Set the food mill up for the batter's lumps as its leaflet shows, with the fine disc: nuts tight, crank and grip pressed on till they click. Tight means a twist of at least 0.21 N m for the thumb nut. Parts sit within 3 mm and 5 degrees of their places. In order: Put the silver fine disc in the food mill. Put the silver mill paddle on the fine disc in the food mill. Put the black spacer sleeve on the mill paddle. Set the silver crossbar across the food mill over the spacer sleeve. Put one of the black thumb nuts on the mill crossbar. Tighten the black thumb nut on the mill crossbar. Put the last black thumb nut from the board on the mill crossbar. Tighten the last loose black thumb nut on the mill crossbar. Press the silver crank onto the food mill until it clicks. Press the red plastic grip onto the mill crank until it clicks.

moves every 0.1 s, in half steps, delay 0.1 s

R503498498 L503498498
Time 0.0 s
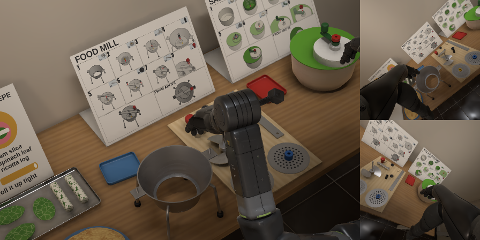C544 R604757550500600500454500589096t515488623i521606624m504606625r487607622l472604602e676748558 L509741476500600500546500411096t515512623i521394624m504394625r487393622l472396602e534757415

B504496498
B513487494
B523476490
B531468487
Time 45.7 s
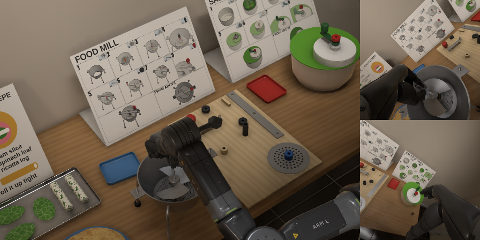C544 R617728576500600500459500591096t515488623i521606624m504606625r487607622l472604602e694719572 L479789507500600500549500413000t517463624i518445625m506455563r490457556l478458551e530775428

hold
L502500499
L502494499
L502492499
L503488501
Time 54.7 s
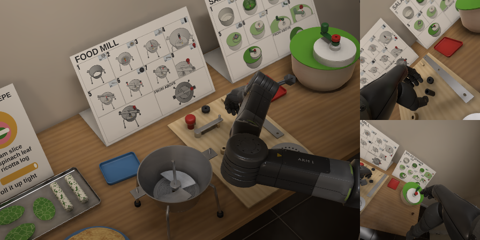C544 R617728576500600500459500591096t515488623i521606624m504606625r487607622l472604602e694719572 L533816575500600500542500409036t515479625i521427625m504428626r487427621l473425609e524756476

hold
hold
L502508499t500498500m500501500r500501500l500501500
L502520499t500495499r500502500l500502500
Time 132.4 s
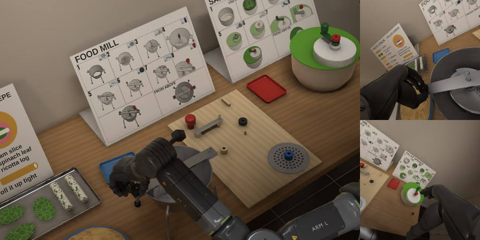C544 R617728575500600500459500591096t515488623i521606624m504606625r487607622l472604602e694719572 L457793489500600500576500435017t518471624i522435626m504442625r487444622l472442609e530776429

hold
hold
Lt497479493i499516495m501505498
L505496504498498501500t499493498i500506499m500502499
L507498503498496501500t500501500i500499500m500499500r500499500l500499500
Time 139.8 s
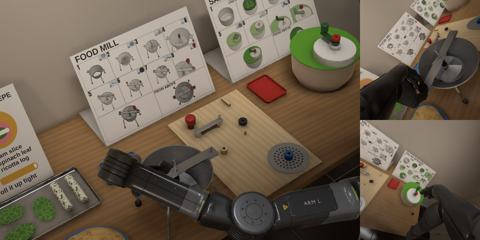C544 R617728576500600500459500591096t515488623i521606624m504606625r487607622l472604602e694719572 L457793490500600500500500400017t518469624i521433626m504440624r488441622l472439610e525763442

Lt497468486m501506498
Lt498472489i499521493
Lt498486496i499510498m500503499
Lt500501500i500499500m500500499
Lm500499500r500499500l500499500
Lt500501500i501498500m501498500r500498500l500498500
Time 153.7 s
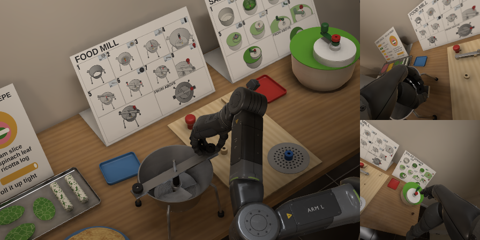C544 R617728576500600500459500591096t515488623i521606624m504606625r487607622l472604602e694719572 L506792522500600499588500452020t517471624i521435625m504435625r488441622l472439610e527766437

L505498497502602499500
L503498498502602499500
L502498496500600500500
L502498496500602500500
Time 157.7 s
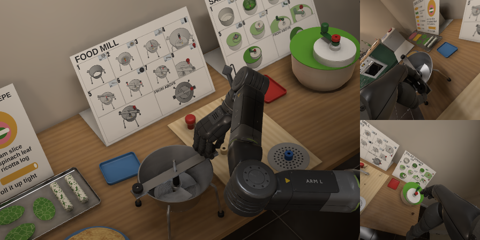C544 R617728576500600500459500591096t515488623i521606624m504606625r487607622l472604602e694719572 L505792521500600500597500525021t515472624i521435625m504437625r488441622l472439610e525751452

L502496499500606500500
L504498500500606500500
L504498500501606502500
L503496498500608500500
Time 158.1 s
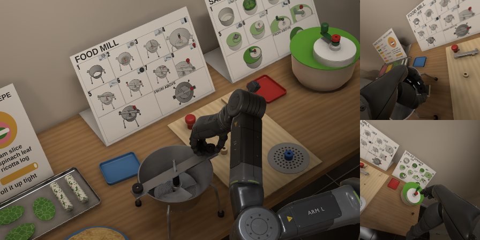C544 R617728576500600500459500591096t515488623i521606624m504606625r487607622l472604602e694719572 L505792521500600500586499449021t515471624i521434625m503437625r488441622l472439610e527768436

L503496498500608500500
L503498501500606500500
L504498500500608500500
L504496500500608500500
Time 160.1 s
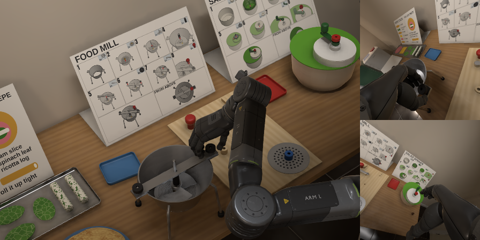C544 R617728576500600500459500591096t515488623i521606624m504606625r487607622l472604602e693719572 L505792522500600501600500509031t515476624i521430626m503430625r488429622l472427610e525761444

L504498500497414499500e508424568
L502494496498416501500e518414561
L502494496500410500500e525418564
L502494499500406500500t500498500i500503500m500502500r500503500l500503500e528428570
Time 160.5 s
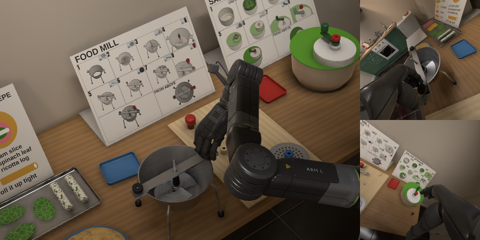C544 R617728576500600500459500591096t515488623i521606624m504606625r487607622l472604602e693719572 L506792521500600500573500569031t515476624i521430626m504430625r488429622l472427610e526746459

L502496499500432500500t500496500i500505500m500505500r500505500l500505500e521456550
L502498499500462500500i500506500r500505500l501505500
L502498499500482500500t500497500i500506500m500505500r500505500l501506500
Lt500501500i500500499m500505500r500505500l500506500
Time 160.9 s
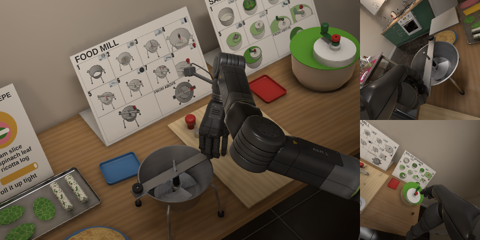C544 R617728576500600500459500591096t515488623i521606624m504606625r487607622l472604602e693719572 L505792521500600500536500593024t515474624i521434626m504435625r488434622l472432610e530735469

L503498498500498500500i500500499m500505500r500505500l500506500
Lt501499500i500503499m499500500r500506500l500505500
Lt501493499i500506500
Lt501489498i500507499m500500499
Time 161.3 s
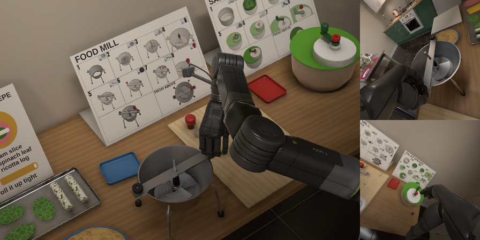C544 R617728576500600500459500591096t515488623i521606624m504606625r487607622l472604602e693719572 L505792521500600500534500594023t515475624i521435625m504437625r488441622l472440610e530736470

L503496501500508500500t500494499i500505499
L502498499500544500500i500506499
L502498499500584500500t501494499m500501500e481538441
L503498498500604500500t501493498i499507498e472568423
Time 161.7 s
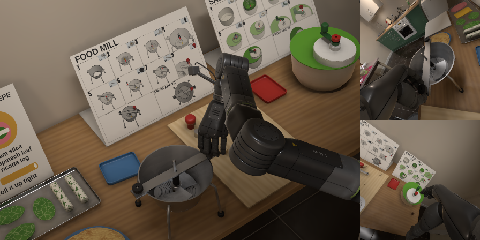C544 R617728576500600500459500591096t515488623i521606624m504606625r487607622l472604602e693719572 L505792521500600500555500584022t515473624i521435626m504437625r488442622l473440610e530736468

L502498499500606500500t501492498i499508497m500502499e476580418
L503498501500606500500t500490497i499509497e483588414
L505498501501606502500t500489497m500502499
L504498500501606502500t501488497i500510497
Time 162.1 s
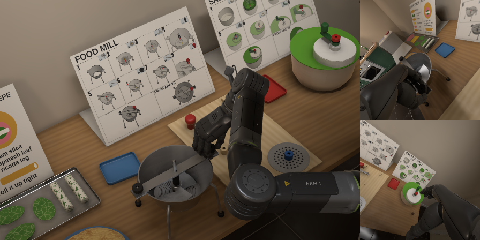C544 R617728576500600500459500591096t515488623i521606624m504606625r487607622l472604602e693719572 L505792521500600500598500520021t515472624i521435626m504437625r488442622l472440610e525752451

L504496500500606500500
L504498500500606500500
L504498500500608500500
L503498498500608500500
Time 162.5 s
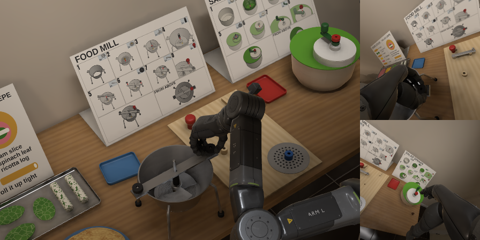C544 R617728576500600500459500591096t515488623i521606624m504606625r487607622l472604602e694719572 L505792521500600500583500444020t514472624i521435626m504437625r488442622l472440610e527769435

L504498500500608500500
L504498500499606498500
L503498498499606498500
L503498498500606500500
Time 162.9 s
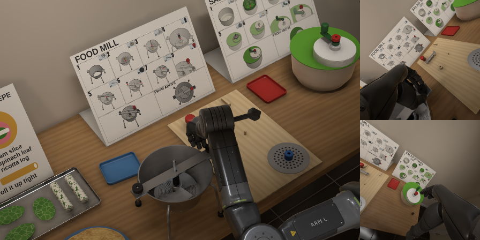C544 R617728576500600500459500591096t515488623i521606624m504606625r487607622l472604602e694719572 L505792521500600499519499402020t514472624i521435626m504437625r488442622l472440610e529775430

L504496500502600499500t502492498i500508498
L504496500502566499500t501497500i500503500m500501500
L503496498500520500500t500501500i500499500m500499500r500499500l500499500
L505498497498464501500i500498500m500498500r500498500l500498500
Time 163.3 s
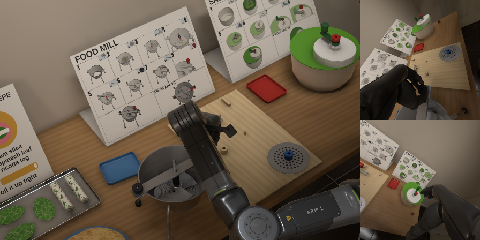C544 R617728576500600500459500591096t515488623i521606624m504606625r487607622l472604602e694719572 L505792522500600500462501408022t514473624i521435626m504437625r488442622l472440610e527768436

L505498497498420501500t500501500i500498500m500497500r500497500l500497500
L503498498500400500500t500502500i500497500m500497500r500497500l500497500
L502498499501394502500t500503500i500496500m500496500r500496500l500496500
L502496499501396502500
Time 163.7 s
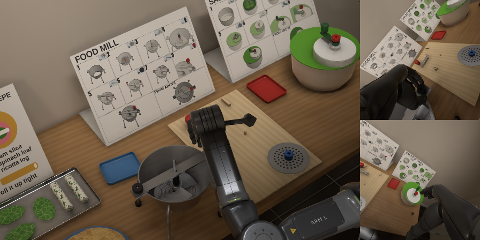C544 R617728576500600500459500591096t515488623i521606624m504606625r487607622l472604602e694719572 L506792521500600499518499402027t514475624i521432626m503433625r488439622l472437610e529773431

L503496501501396502500m500497500r500497500l500497500
L504496502500396500500t501501500r500492500l500493500
L504498502500396500500l500492500
L501496502500396500500
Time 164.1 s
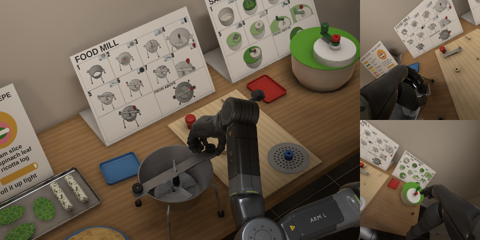C544 R617728576500600500459500591096t515488623i521606624m504606625r487607622l472604602e694719572 L506792521500600500582500443032t514477624i521429626m503430625r488432622l472431610e528772432

Re497500499 L503498501500396500500e483438569
L503498501498396501500
L501494497498396501500
L503500501497410499500e501434574
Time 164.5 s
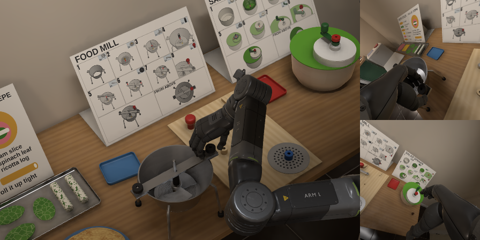C544 R617728576500600500459500591096t515488623i521606624m504606625r487607622l472604602e693719572 L505792521500600501599500516032t514477624i521429626m503430625r488429622l472427610e525760446

L503498501499420498500e512418563
L502494496500420500500e521416558
L502494496500410500500e526420566
L502494499498412501500t501496500i500506499m501504500r500504500l500503500e526438566
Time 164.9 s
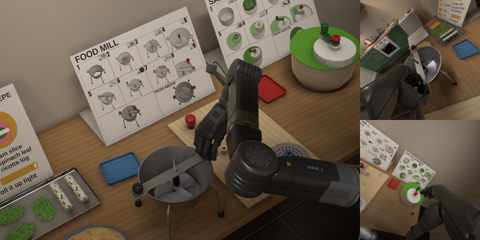C544 R617728576500600500459500591096t515488623i521606624m504606625r487607622l472604602e693719572 L505792521500600501570500571032t514477624i521429626m503430625r488429622l472427610e527744459

L503494501500438500500t501495500i500507499m501505500r500505500l500504500e516466546
L503498498500466500500r500505500l500504499
L502498496500484500500t500496500i500499500m500505500r500505500l500505499e504492511
L503498498500494500500t500501500m500504500r500505500l500505500
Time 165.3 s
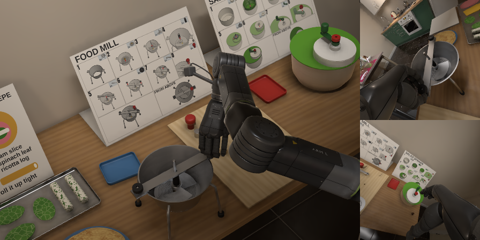C544 R617728576500600500459500591096t515488623i521606624m504606625r487607622l472604602e693719572 L505792521500600500536500593024t515474624i522434625m504435625r488434622l472431609e530736469

L503498501500498500500m500505500r500505500l500505500
L502498499t500498500i499500500m499500500l500504500
Lt500494499i499503499m500501499
Lt501493499
L502498499500514500500i500503500l500501500
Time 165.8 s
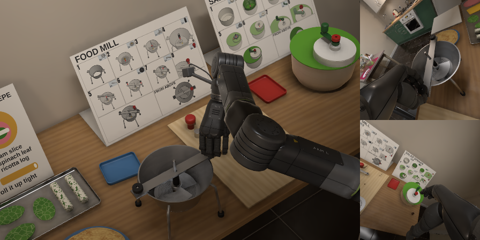C544 R617728576500600500459500591096t515488623i521606624m504606625r487607622l472604602e693719572 L505792521500600500535500594023t515474624i521433625m504437625r488440622l472437609e531735470

L503498498500552500500t501493499i500503500m500502500e487522463
L503498498500588500500t501492498i500504499m500502499e477548435
L502498499500604500500t500491498i500505499m500503499e475566424
L502498499500606500500t499490498i500506499e479578419
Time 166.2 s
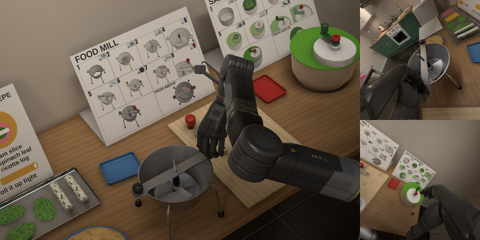C544 R617728576500600500459500591096t515488623i521606624m504606625r487607622l472604602e693719572 L506792521500600500566500576021t516472624i521434625m504437625r488440622l472438609e528740463

L502498499500606500500t499489497m500503499e485588418
L503498501501606502500t500489497i500507498
L502498499501606502500
L503498498500606500500
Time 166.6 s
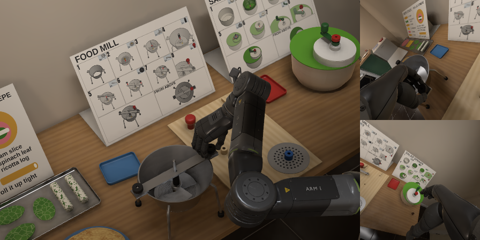C544 R617728576500600500459500591096t515488623i521606624m504606625r487607622l472604602e693719572 L505792521500600500600500507020t515471624i521434625m504437625r488440622l472438609e525757445

L504498500500604500500
L504498500500606500500
L503498498500606500500
L503498498500608500500
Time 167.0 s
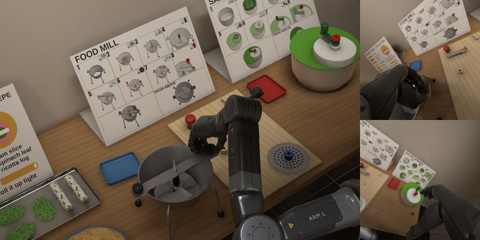C544 R617728576500600500459500591096t515488623i521606624m504606625r487607622l472604602e693719572 L505792521500600500576500435020t515471624i521434625m504437625r488440622l472438609e528773432

L504498500500606500500
L504498500500608500500
L504498500499606498500
L504498500500594500500t501494498i500505499m501503499
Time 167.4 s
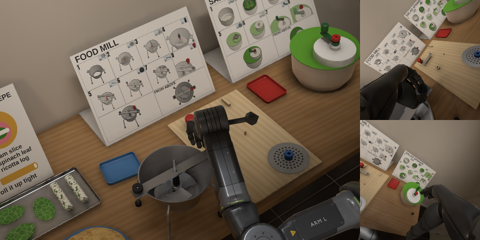C544 R617728576500600500459500591096t515488623i521606624m504606625r487607622l472604602e694719572 L505792521499600500506500400020t515471624i521434625m503437625r488440622l472438609e529774431

L504498500502558499500t500499500i500501500m500501500
L503498498500508500500t501500500i500499500m500499500r500499500l500499500
L505498497498454501500t500501500i500498500m500498500r500498500l500498500
L505498497498414501500i500497500m500497500r500497500l500497500
